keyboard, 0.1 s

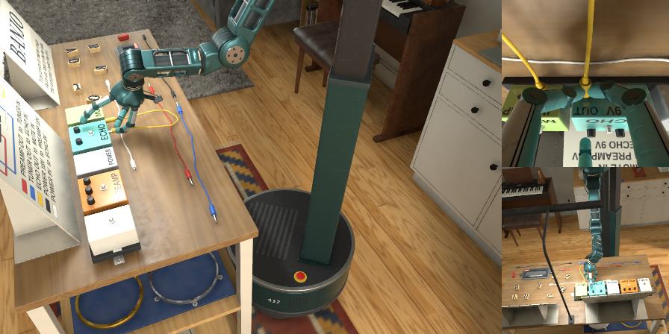R -394 798 1040, -44 88 -18, -8 -24 -97, 61, tips 0 -10 149, 11 6 150, -82 47 147. Base. Camera 1668, 1 68 74, 100 -1 0

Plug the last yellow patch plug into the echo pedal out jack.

> a1 s1 z14
